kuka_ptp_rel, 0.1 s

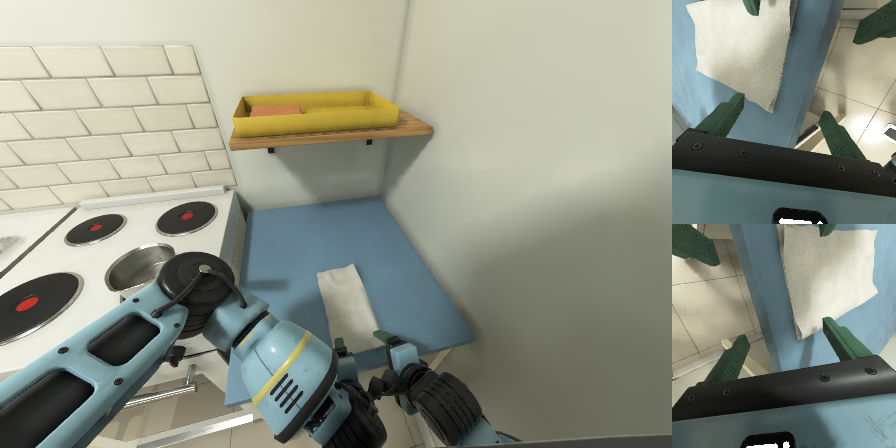R joints 1 17 -26 131 0 -68 -70, 355 -128 807, 61 25 -75, 74 14 65, 96. L joints 92 -5 -126 112 30 -94 52, 338 -30 812, 65 1 -76, -75 -13 -65, 98. Torso joints 472. Base. Head -3 40. Camera 154 -4 1401, 76 -4 -64, -5 -100 0

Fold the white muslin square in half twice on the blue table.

R: PTP_REL {A1 -0.83, A2 0.06, A3 0.19, A4 -1.43, A5 -0.41, A6 3.22, A7 0.06}
L: PTP_REL {A1 -0.79, A2 -0.78, A3 -0.89, A4 -1.31, A5 -0.58, A6 -0.22, A7 0.19}
